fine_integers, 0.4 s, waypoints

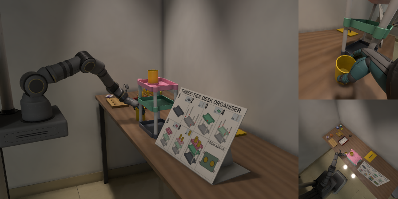R 639 147 57, 54 16 -82, 28 -96 0, 50, tips 13 7 105, 18 70 105, 3 70 105. Base. Camera -29 -1384 580, 42 87 -26, 90 -43 -2
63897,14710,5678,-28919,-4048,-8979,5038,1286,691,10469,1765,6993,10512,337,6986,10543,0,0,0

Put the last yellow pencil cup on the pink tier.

63704,15081,21843,-29130,-3356,-9128,3538,1367,1799,10353,1747,6261,10464,350,6570,10440,-4,2,1
